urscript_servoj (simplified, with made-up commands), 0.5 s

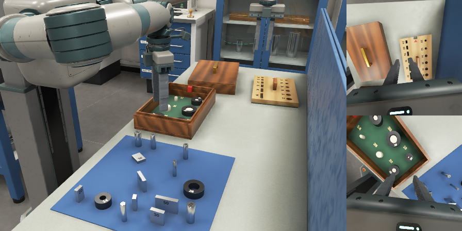R joints 102 32 -93 126 -80 86 55, 458 -96 94, 0 0 -100, 62 -78 0, 61. L joints 108 44 -100 70 -79 96 -60, 705 403 166, 0 0 -100, 100 8 0, 32. Torso joints 637. Base. Camera 788 -891 484, -30 84 -45, 94 34 0
right: servoj([1.7845, 0.5517, -1.6246, 2.2004, -1.3953, 1.5087, 0.9653])
right: rq_move(134)
left: servoj([1.8808, 0.7740, -1.7476, 1.2287, -1.3813, 1.6800, -1.0411])
left: rq_move(192)
set_torso([0.637])
set_base([0.000, 0.000, 0.0000])

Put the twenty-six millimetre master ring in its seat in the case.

right: servoj([1.7657, 0.7765, -1.6484, 2.0187, -1.4253, 1.5624, 0.5629])
set_base([0.000, 0.000, 0.0002])
